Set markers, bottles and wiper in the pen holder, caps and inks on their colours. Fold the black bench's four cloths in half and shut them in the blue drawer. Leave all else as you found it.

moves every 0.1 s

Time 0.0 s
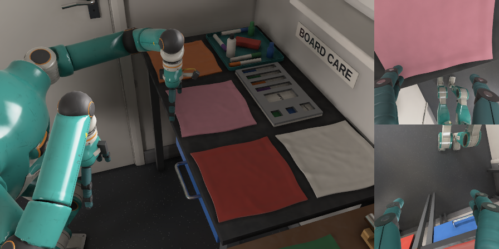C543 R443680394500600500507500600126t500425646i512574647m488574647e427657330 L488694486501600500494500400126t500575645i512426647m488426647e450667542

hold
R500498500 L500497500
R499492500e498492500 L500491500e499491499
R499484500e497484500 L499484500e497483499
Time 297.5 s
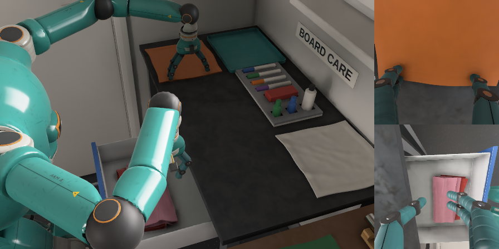C543 R488686400499600500405499470039t500471646i512528647m488528647e472628328 L500699540500600501595500531126t500576645i512426646m488426646e426635546

R504498509 L500497498t500493502i500505502m500505502
R508495518t500498500i500502500m500502500e511497517 L501491498t500487504i500510503m500510503
R511493526e515497524 L501486497t500478506i500517505m500516505
R513492530500500499500e517500529 L501484495t500475504i500520504m500519504
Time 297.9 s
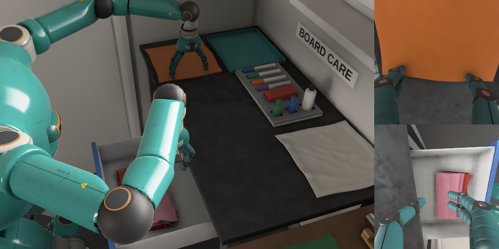C543 R492684407499600500405499470042t500469646i512529647m488529647e476627335 L501695539500600501595500531112t500564649i512435649m488435649e426634546

R511495527500501499500e515503526 L502488494500501500500t500480502i500516503m500516503
R508497523500503500500t500499500i500501500m500501500 L503492493500503500500t500512495i500493496m500493496
R506500519500504500500 L502496492500504500500t500517494i500489495m500489495
R506501518500504499500t500499500i500501500m500502500 L503496490500504500500t500513494i500489495m500489495
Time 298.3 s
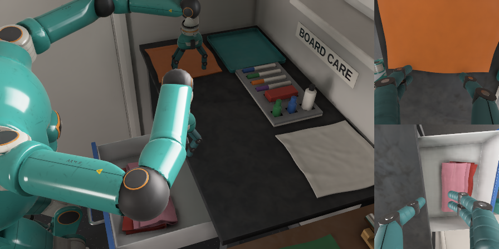C543 R495682418499600499404499473044t500469646i512530647m488530647e481629345 L502691536500600501596500527103t500560648i512440649m488440649e427632544

R506501519500503499500t500499500i500501500 L503497489500504500500i500498498m500498498
R506501519501503500500t500499500i500501500 L504497489500504500500t500496499i500503499m500503499
R505501519501504500500i500501500 L504497490500504500500t500497500i500504500m500504500
R505501519500504500500t500499500i500502500m500501500 L503497490500503500500t500494500i500501500m500501500
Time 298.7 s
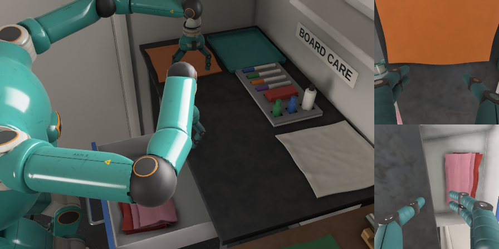C543 R498683426500600500402500478046t500468646i512531647m488531647e484630353 L503690532500600501598500521103t500560645i512440647m488440647e429632542

R505501518500504500500i500501500 L503498489500503500500t500487501i500506501m500506501
R506501519500504500500t500499500i500501500 L503498489500504500500t500498500i500505500m500505500
R506501519500503500500t500499500i500501500 L504497489500504500500t500501500i500504500m500504500
R506501518500503500500t500498500m500501500 L504497489500504500500t500503499i500503499m500503499
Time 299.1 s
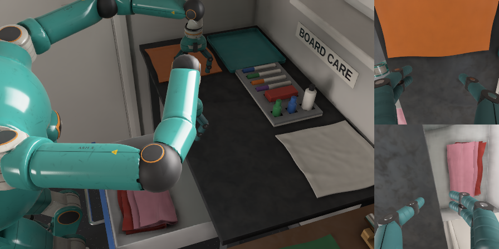C543 R500683435499600499401499484048t500467646i512532647m488532647e486631362 L505689527500600501599500516093t500554646i512445647m488445647e431631540

R506502518500504499500t500499500i500501500 L503497489500504500500i500504500m500504500
R505502519500504499500t500499500i500501500m500502500 L503497490500504500500t500498500i500504500m500504500
R505501519500504500500t500499500i500501500 L503497489499503500500t500496500i500505500m500505500
R506501519501504500500i500502500e501498518 L504498489499503500500t500492500i500505500m500504500
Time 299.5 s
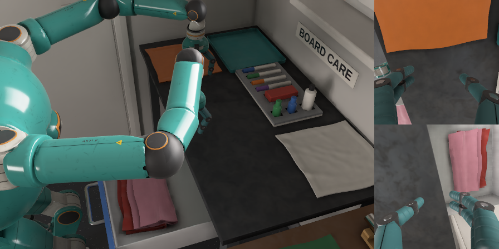C543 R503684443500600499401499490050t500466646i512533647m488533647e487632371 L506687522500600500599500511088t500554645i512449647m488449647e433631538

R506501519501504500500t500499500 L504498489500504500500t500497500i500505500m500505500
R505501519500503500500t500499500m500501500 L503497489500504500500t500494500i500505500m500505500
R505501518500503500500t500499500 L503497489500504500500t500494500i500505500m500505500
R506501518500504499500t500499500i500501500m500501500 L504497490500504500500i500505500m500505500
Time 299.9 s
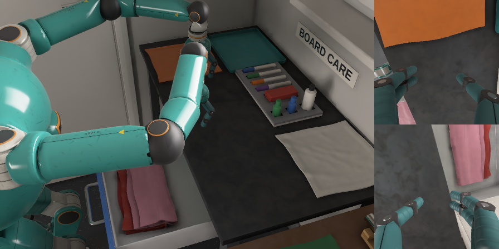C543 R505684451499600500400499495052t500465646i512534647m488534647e487631380 L508686517500600500600500504076t500547645i512454647m488454647e435630535

R506501518500504499500t500499500 L504497490500503500500t500493500i500505500m500505500
R505501519500504500500t500499500i500501500m500501500 L503498489500503500500t500496500i500505500m500505500
R505501518500503500500t500499500 L503498490500504500500t500496500i500505500m500505500
R505501516500503500500 L503498491500503500500t500495500i500505500m500505500
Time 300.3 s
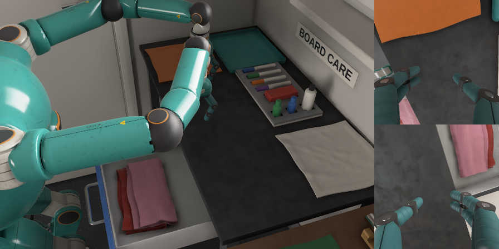C543 R507684459499600499400499501053t500464645i512535647m488535647e486632389 L510685513500600500600500499064t500541645i512460647m488460647e437630532

R504501511 L502498493500502500500t500498500i500501500m500501500
R502500507501501499500 L501499496500502500500t500491499i500506499m500506499
R501500504501501499500 L501499498t500499500i500502500m500503500
Lt500493499i500506499m500506499
